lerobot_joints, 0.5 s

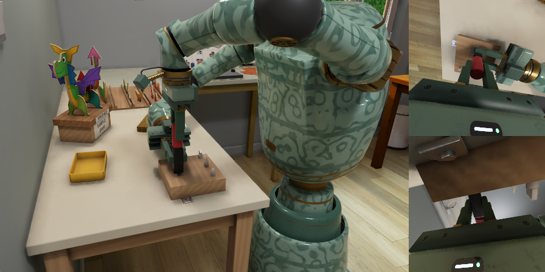R joints 65 28 -78 95 -56 31 -87, 471 92 72, -2 98 -17, -100 -2 -1, 23. L joints 125 27 -111 107 133 -89 103, 470 96 139, -1 0 -100, 3 -100 0, 25. Torso joints 236. Base. Camera 626 780 426, -29 -88 -39, -95 30 2
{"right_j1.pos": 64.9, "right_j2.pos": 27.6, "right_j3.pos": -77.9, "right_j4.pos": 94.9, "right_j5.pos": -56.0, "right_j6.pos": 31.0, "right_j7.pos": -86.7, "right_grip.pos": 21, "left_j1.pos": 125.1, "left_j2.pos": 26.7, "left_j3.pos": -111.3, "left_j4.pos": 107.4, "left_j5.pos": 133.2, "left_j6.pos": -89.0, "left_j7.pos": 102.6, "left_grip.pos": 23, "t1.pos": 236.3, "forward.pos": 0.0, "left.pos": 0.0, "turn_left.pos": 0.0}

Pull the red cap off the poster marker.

{"right_j1.pos": 64.6, "right_j2.pos": 27.6, "right_j3.pos": -77.8, "right_j4.pos": 94.8, "right_j5.pos": -56.0, "right_j6.pos": 31.1, "right_j7.pos": -87.0, "right_grip.pos": 0, "left_j1.pos": 127.3, "left_j2.pos": 26.7, "left_j3.pos": -110.6, "left_j4.pos": 106.7, "left_j5.pos": 136.4, "left_j6.pos": -90.8, "left_j7.pos": 102.4, "left_grip.pos": 0, "t1.pos": 235.8, "forward.pos": 0.2, "left.pos": -0.1, "turn_left.pos": 0.0}
